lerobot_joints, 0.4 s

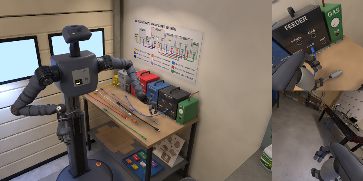R joints -31 34 -31 143 -30 -80 79, 289 -200 985, 16 11 -98, 86 -50 9, 23, tips 15 28 124, 24 66 125, 6 66 125, -10 40 66, -21 39 59. L joints -54 62 11 108 8 -62 135, 262 582 904, 24 1 -97, 2 -100 0, 23, tips 15 -28 124, 24 -66 126, 6 -66 125, -10 -40 66, -21 -39 60. Torso joints 883. Base. Camera 1451 -596 1938, -70 57 -44, 62 78 3
{"right_j1.pos": -30.9, "right_j2.pos": 33.7, "right_j3.pos": -31.2, "right_j4.pos": 143.1, "right_j5.pos": -30.3, "right_j6.pos": -79.5, "right_j7.pos": 78.9, "right_grip.pos": 24, "right_thumb_x.pos": 15.0, "right_thumb_y.pos": 27.7, "right_thumb_z.pos": 124.3, "right_index_x.pos": 23.9, "right_index_y.pos": 66.0, "right_index_z.pos": 125.0, "right_middle_x.pos": 6.5, "right_middle_y.pos": 65.6, "right_middle_z.pos": 125.0, "right_ring_x.pos": -9.7, "right_ring_y.pos": 40.1, "right_ring_z.pos": 66.1, "right_little_x.pos": -21.5, "right_little_y.pos": 39.3, "right_little_z.pos": 59.4, "left_j1.pos": -53.8, "left_j2.pos": 62.0, "left_j3.pos": 10.5, "left_j4.pos": 108.0, "left_j5.pos": 8.1, "left_j6.pos": -61.6, "left_j7.pos": 134.9, "left_grip.pos": 24, "left_thumb_x.pos": 14.7, "left_thumb_y.pos": -27.9, "left_thumb_z.pos": 124.1, "left_index_x.pos": 23.9, "left_index_y.pos": -66.2, "left_index_z.pos": 125.5, "left_middle_x.pos": 6.2, "left_middle_y.pos": -66.0, "left_middle_z.pos": 125.2, "left_ring_x.pos": -9.8, "left_ring_y.pos": -40.3, "left_ring_z.pos": 66.3, "left_little_x.pos": -21.1, "left_little_y.pos": -38.7, "left_little_z.pos": 60.0, "t1.pos": 883.0, "forward.pos": 0.0, "left.pos": 0.0, "turn_left.pos": 0.0}

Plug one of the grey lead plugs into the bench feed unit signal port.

{"right_j1.pos": -30.6, "right_j2.pos": 33.6, "right_j3.pos": -31.2, "right_j4.pos": 143.1, "right_j5.pos": -30.1, "right_j6.pos": -79.7, "right_j7.pos": 78.7, "right_grip.pos": 24, "right_thumb_x.pos": 15.5, "right_thumb_y.pos": 27.0, "right_thumb_z.pos": 124.0, "right_index_x.pos": 23.9, "right_index_y.pos": 66.1, "right_index_z.pos": 125.0, "right_middle_x.pos": 6.6, "right_middle_y.pos": 65.4, "right_middle_z.pos": 125.0, "right_ring_x.pos": -9.8, "right_ring_y.pos": 40.2, "right_ring_z.pos": 66.1, "right_little_x.pos": -21.5, "right_little_y.pos": 39.6, "right_little_z.pos": 58.8, "left_j1.pos": -38.8, "left_j2.pos": 65.4, "left_j3.pos": -2.2, "left_j4.pos": 101.9, "left_j5.pos": 13.9, "left_j6.pos": -64.4, "left_j7.pos": 130.6, "left_grip.pos": 24, "left_thumb_x.pos": 14.8, "left_thumb_y.pos": -27.9, "left_thumb_z.pos": 124.2, "left_index_x.pos": 23.7, "left_index_y.pos": -66.8, "left_index_z.pos": 125.5, "left_middle_x.pos": 6.1, "left_middle_y.pos": -66.1, "left_middle_z.pos": 125.1, "left_ring_x.pos": -9.8, "left_ring_y.pos": -40.5, "left_ring_z.pos": 65.6, "left_little_x.pos": -20.9, "left_little_y.pos": -38.6, "left_little_z.pos": 60.0, "t1.pos": 882.7, "forward.pos": 0.0, "left.pos": 0.0, "turn_left.pos": 0.0}
